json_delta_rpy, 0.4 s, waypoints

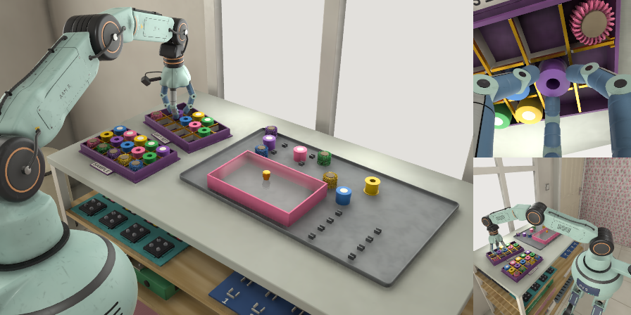R 215 -646 47, 0 1 -100, 59 -81 0, 32, tips 0 -23 147, 21 12 146, -21 12 147. Base. Camera -872 300 737, 57 -64 -52, -75 -66 -2

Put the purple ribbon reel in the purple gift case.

{"arm": {"position": {"x": 0.0, "y": 0.0, "z": -4.0}, "rotation": {"roll": -0.2, "pitch": -0.3, "yaw": 0.5}, "grip": 0.12, "thumb": {"thumb_x": 0.0, "thumb_y": 1.1, "thumb_z": -0.4}, "index": {"index_x": -2.9, "index_y": -1.8, "index_z": -0.9}, "middle": {"middle_x": 2.5, "middle_y": -2.0, "middle_z": -1.0}}, "base": {"forward": -0.5, "left": 0.0, "turn_left": 0.0}}
